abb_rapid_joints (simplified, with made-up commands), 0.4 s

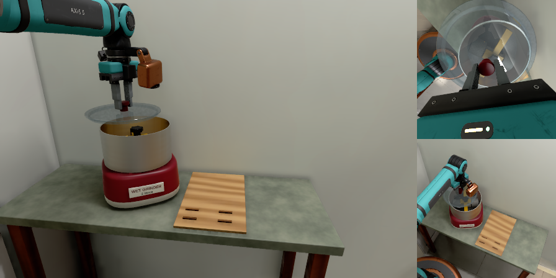R joints -6 -8 99 0 89 106, 567 51 290, 0 1 -100, 98 -17 0, 33. Camera -68 -393 460, 90 26 -35, 28 -96 1
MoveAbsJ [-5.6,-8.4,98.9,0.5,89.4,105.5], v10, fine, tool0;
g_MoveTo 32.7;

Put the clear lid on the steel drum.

MoveAbsJ [-2.5,-7.5,100.4,0.0,86.9,102.5], v100, fine, tool0;
g_MoveTo 25.8;
